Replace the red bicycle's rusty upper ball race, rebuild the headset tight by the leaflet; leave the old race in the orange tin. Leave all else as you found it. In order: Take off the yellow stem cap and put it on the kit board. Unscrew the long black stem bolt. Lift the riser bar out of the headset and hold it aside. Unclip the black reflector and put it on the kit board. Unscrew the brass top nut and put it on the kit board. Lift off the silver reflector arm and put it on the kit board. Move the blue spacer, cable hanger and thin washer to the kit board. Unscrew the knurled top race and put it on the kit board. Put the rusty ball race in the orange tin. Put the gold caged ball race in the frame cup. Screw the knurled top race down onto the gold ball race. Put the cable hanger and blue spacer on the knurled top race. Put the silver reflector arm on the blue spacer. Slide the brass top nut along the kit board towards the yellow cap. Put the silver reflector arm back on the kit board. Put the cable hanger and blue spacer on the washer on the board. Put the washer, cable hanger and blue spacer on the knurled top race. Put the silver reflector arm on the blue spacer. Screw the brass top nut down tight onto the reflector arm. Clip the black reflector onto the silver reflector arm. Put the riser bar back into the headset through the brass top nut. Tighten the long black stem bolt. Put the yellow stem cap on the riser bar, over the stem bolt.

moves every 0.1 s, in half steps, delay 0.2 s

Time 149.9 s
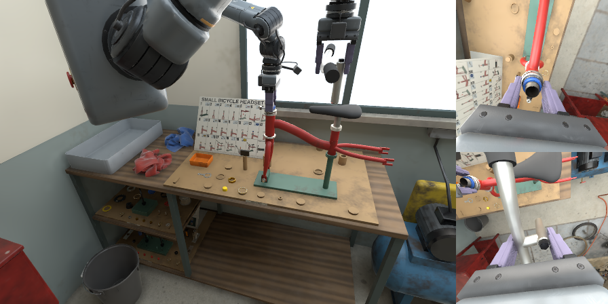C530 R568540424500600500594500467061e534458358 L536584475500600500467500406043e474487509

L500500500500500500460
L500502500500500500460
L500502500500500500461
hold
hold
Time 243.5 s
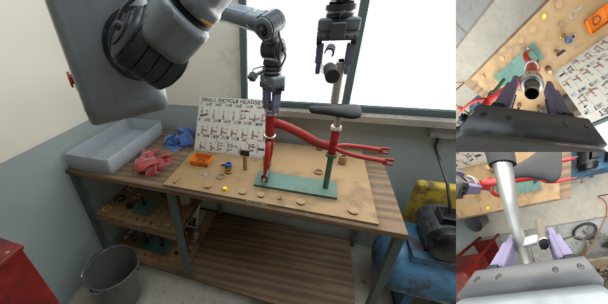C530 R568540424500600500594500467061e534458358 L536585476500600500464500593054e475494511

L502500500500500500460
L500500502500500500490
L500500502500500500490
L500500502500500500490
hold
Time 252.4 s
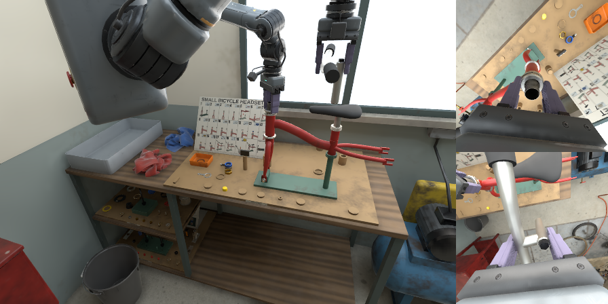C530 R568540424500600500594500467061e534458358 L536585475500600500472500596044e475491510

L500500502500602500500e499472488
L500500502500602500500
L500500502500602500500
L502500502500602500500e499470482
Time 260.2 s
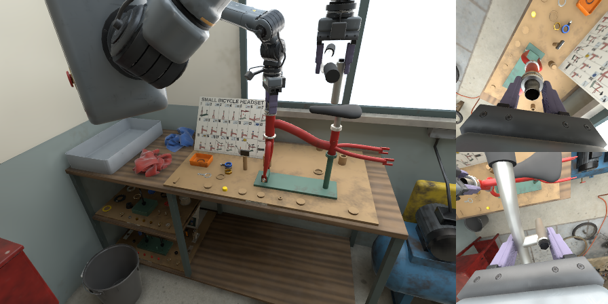C530 R568540424500600500594499467061e534458358 L536585475500600500511500599044e475491509

L502500502500606500500
L502500504500608500500e499470482
L502500504500608500500
L502500504500608500500
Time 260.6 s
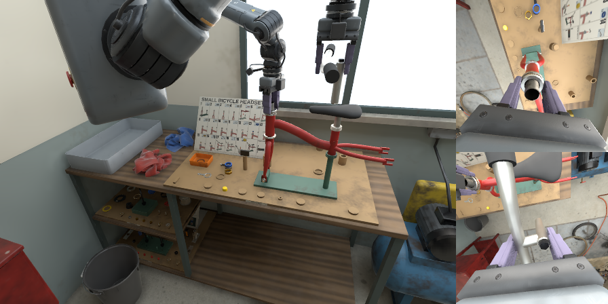C530 R568540424500600500594500467061e534458358 L536585475500600500580500561044e475484506

L502500504500608498500e499470478
L504500506500606498500e499480486
L504500506502606498500e500496496
L504500506502608498500
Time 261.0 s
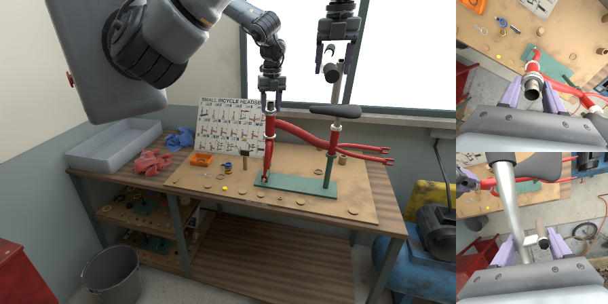C530 R568540424500600500594500467061e534458358 L536585475499600499599500484044e475479502

L506500504500608498500e500498498
L506500504500608498500e500504504
L506500504500606498500e500502502
L506500504500608498500e500502502
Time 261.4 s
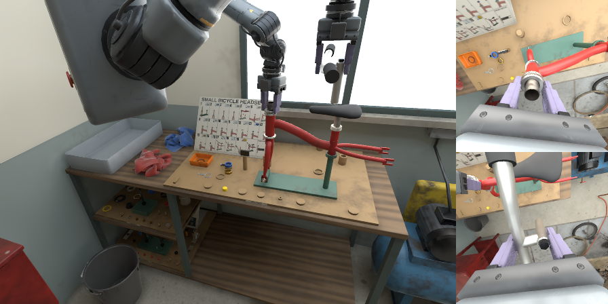C530 R568541424500600500594500467061e534458358 L535585475499600500556500417044e475478501

L506500504500608498500e500504504
L506500502498608498500
L506500502498608498500e498496500
L506500502498608498500e500504506
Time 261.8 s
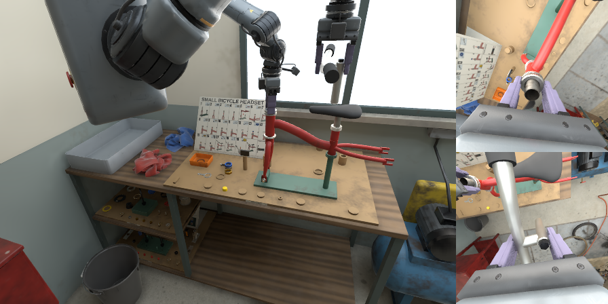C530 R568540424500600500594500467061e534458358 L535585475499600500479500402044e475478501

L506500500498608498500e500506506
L506500500498610498500e500502502
L506500500498610500500e500502502
L506500500498604500500e502506504
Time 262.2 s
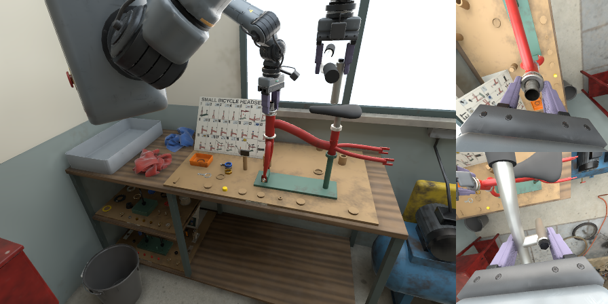C530 R568541424500600500594500467061e534458358 L535586476500600500414500448044e475478501

L504500500500580500500
L504500500500554500500
L504500500500542500500
L504500500500542500500
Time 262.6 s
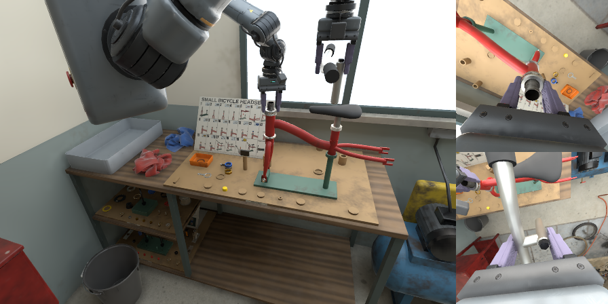C530 R568540424500600500594500467061e534458358 L536586476500600500400500504044e475478501

L504500500500542500500
L504500500500538498500
L502500500500526498500
hold
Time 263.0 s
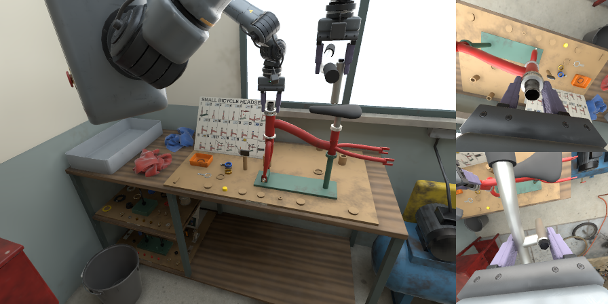C530 R568540424500600500594500467061e534458358 L536586476500600500405500531044e475476499

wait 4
L502500500500506500512
hold
L502500500500504500500
hold
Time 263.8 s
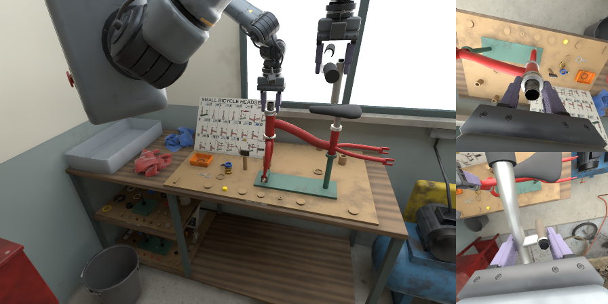C530 R568540424500600500594500467061e534458358 L536586476500600500406500534044e474475499

hold
hold
L500496500500500500500
L500476500500492500500
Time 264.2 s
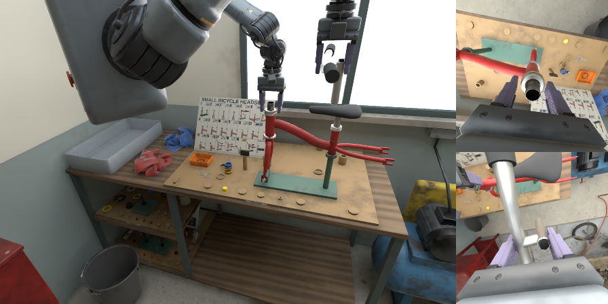C530 R568540424500600500594500467061e534458358 L536586476500600500406500535056e475475499

L500450502500482500500
L494426506500472500500
L481416511500464500500
L451442528500460500500
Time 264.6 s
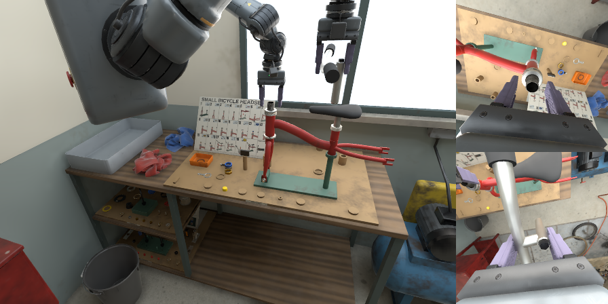C530 R568540424500600500594500467061e534458358 L535576476500600500403500523056e471470500

L422476545500460500497
L408496554500460502500
L406504554500460502500
L412524552500458502500
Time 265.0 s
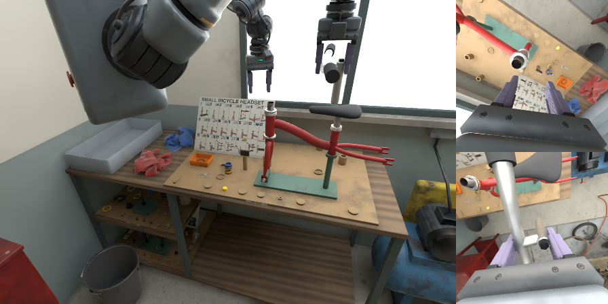C530 R568540424500600500594500467061e534458358 L520568485501600500400501493056e458464514

L420544548500454500500
L436568539500454500500e467552563
L455588532500456502500e488574556
L471600525500460502500
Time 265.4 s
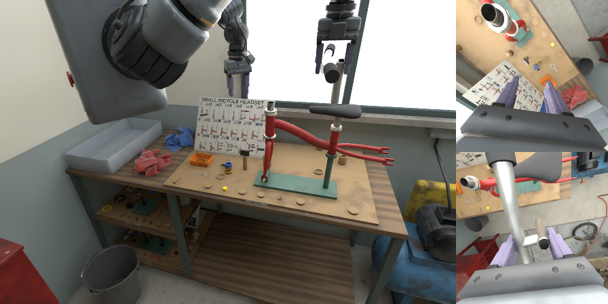C530 R568540424500600500594500467061e534458358 L503577495501600500408501460053e447470529

L479604519500462500497e511580531
L483604517500462500500e511582527
L485604517500462500496e503594528
L485604515502462498500e495606528
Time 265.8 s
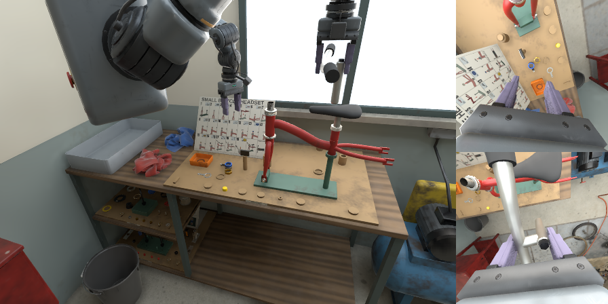C530 R568540424500600500594500467061e533458358 L498600500500600500425499434052e448488536

L483606517502462498500e491604522
L483604517500462500500
L485604517500464500500e492582506
L485606515500466498500
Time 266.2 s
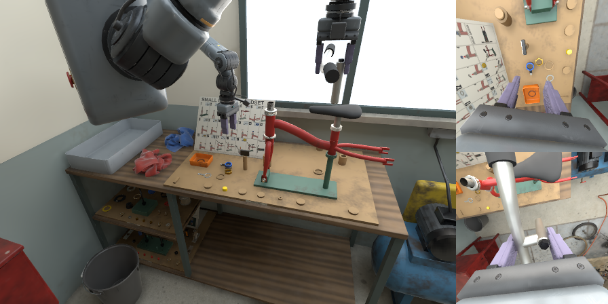C530 R568540424501600500594499467061e534458358 L494623504499600500447500415049e448510541

L487604513500470498500
L494602510500480498500e492582490
L498596504e497580484
L498576500500498500500
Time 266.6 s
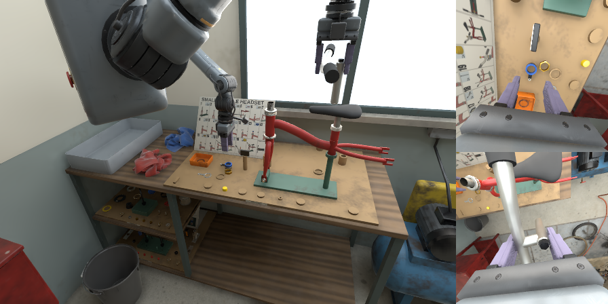C530 R568540424500600500594499467061e534458358 L491646507500600500467500406049e446528540

L502552500
L504526500
L502508500
hold
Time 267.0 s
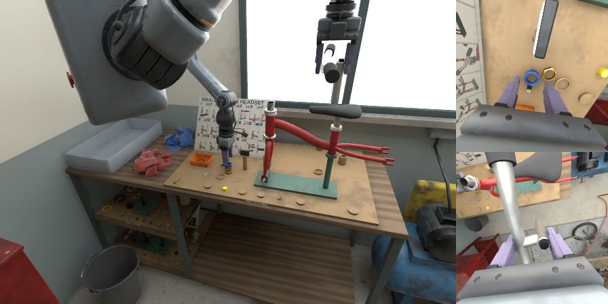C530 R568540424500600500594499467061e533458358 L491659507500600500468500405049e447537536

hold
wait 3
L500514500
L500530502
L500530500
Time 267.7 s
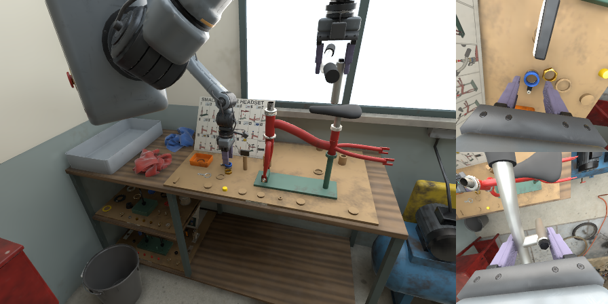C530 R568540424500600500594500467061e533458358 L491659507500600500467500405049e447537536

L502524500
L502518500
L500514500
L500510500
